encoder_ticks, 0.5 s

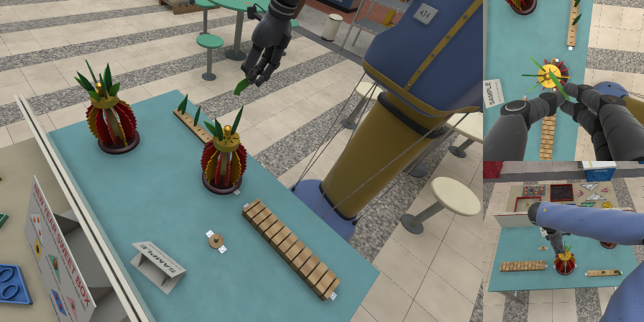R joints 120 21 -117 110 -76 15 -25, 721 -86 462, 8 -17 -98, -95 -32 -2, 0, tips 0 -8 175, 15 9 177, -15 5 176. Torso joints 900. Base. Camera 1063 436 813, -37 -54 -76, -90 43 13
3417,2284,713,3302,1189,2224,1767,0,0,-8,175,15,9,177,-15,5,176,900,0,0,2048

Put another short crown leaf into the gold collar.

3353,2217,657,3281,1268,2168,1859,0,0,-2,173,15,2,175,-15,2,175,900,0,0,2048
